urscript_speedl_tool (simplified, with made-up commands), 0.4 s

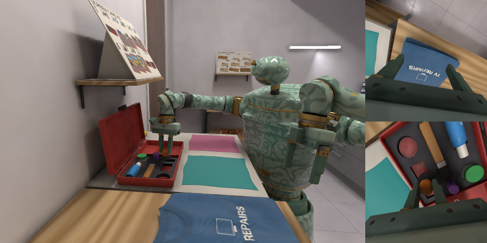R -72 334 821, -5 99 -13, -94 0 35, 28. L 315 260 500, -17 98 -11, 11 -9 -99, 96. Base. Camera 427, 0 24 97, 100 -1 0

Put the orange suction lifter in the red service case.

right: speedl(in_tool([0.200, -0.072, 0.045, 0.00, 0.00, 0.00]), a=5)
right: rq_move(200)
left: speedl(in_tool([0.000, 0.000, 0.000, 0.00, 0.00, 0.00]), a=5)
left: rq_move(33)
set_base([0.000, 0.000, 0.000])
